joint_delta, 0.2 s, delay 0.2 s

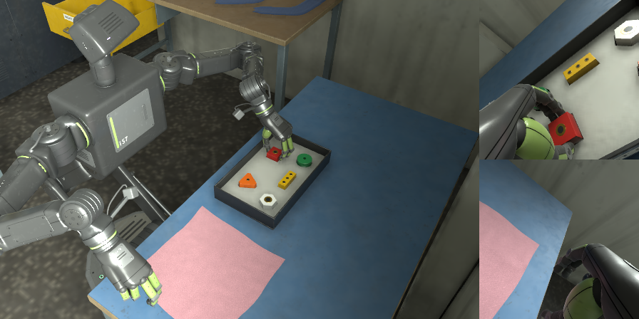R joints 92 73 -68 106 -105 83 -145, 490 -368 141, 0 0 -100, 100 -5 0, 57, tips 15 11 124, 24 82 125, 6 83 125, -10 40 66, -22 39 59. L joints 68 69 -61 128 59 -80 57, 443 261 34, 0 -1 -100, -100 0 0, 35, tips 15 -22 124, 23 -72 125, 6 -72 125, -10 -43 56, -22 -41 51. Torso joints 302. Base. Camera 945 -641 983, -42 59 -69, 82 58 0

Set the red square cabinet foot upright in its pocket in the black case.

R468470489517490460498487t501510500i500493500m500493500r500500500l500500500 L502500502499503498498507t499504500i500496500m500495500r500500500l501501501 B500500500
